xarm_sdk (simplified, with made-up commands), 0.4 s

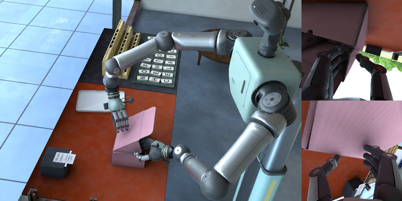R 605 -168 117, -18 51 -84, -29 79 54, 59, tips 0 -39 145, 23 38 147, 0 38 147, -23 38 147. L 523 -18 107, 74 -53 -42, 48 85 -22, 19, tips 0 19 145, 23 -16 146, 0 -17 147, -23 -17 146. Base. Camera 688 1214 1344, -13 -79 -60, -99 10 8
right.set_servo_cartesian([605.1, -168.2, 117.1, 147.4, 0.5, -160.0])
right.set_gripper_position(398)
right.move_thumb(0.0, -39.2, 145.0)
right.move_index(23.0, 37.7, 146.7)
right.move_middle(0.0, 37.6, 146.6)
right.move_ring(-23.0, 37.6, 146.7)
left.set_servo_cartesian([522.7, -17.7, 107.4, -152.5, 61.4, 175.1])
left.set_gripper_position(125)
left.move_thumb(0.0, 19.4, 144.7)
left.move_index(23.0, -16.2, 146.2)
left.move_middle(0.0, -16.9, 146.6)
left.move_ring(-23.0, -17.1, 146.2)
base.move(0.0, 0.0, 0.0)

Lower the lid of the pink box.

right.set_servo_cartesian([601.6, -168.1, 108.2, 146.6, 0.1, -160.0])
right.set_gripper_position(491)
right.move_thumb(0.0, -52.9, 145.8)
right.move_index(23.0, 37.8, 146.7)
right.move_middle(0.0, 38.2, 146.6)
right.move_ring(-23.0, 38.2, 146.8)
left.set_servo_cartesian([496.3, -6.3, 123.4, -156.0, 61.7, 169.7])
left.set_gripper_position(162)
left.move_thumb(0.0, 22.9, 144.9)
left.move_index(23.0, -21.0, 146.2)
left.move_middle(0.0, -21.0, 146.7)
left.move_ring(-23.0, -20.7, 146.2)
base.move(0.1, 0.1, 0.0)
